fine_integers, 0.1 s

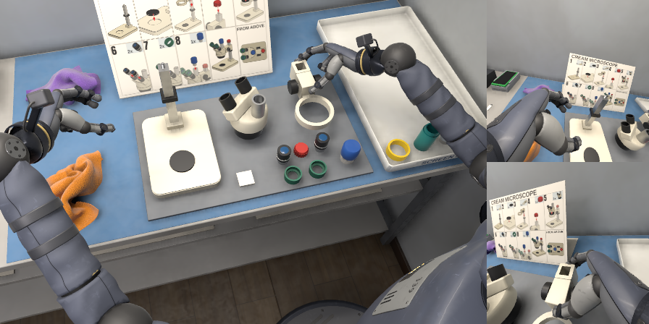R 608 -304 895, 32 67 -67, 91 -42 0, 79, tips 13 1 125, 24 94 125, 6 95 125, -10 42 57, -22 41 52. L 688 183 1047, -9 -74 -67, -99 13 0, 56, tips 15 -12 124, 24 -82 125, 7 -82 125, -10 -40 66, -21 -39 59. Base. Camera 158 287 1671, 39 -34 -86, -63 -78 2
60831,-30377,89535,-21358,-13579,-9490,7857,1306,105,12469,2359,9436,12545,639,9488,12539,-970,4182,5654,-2170,4108,5170,68755,18334,104691,15956,-18133,7154,5561,1486,-1177,12440,2383,-8249,12530,675,-8226,12534,-984,-4040,6565,-2146,-3911,5948,0,0,0

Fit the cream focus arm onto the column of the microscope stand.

60381,-27490,93781,-21334,-13570,-9482,6366,1906,4606,11869,2260,7029,12545,608,7151,12245,-1071,4275,5568,-2152,4158,5124,68700,18373,104675,15953,-18131,7163,5598,1497,-1144,12441,2378,-8233,12578,680,-8243,12537,-1012,-4050,6593,-2135,-3888,5996,-2,0,4
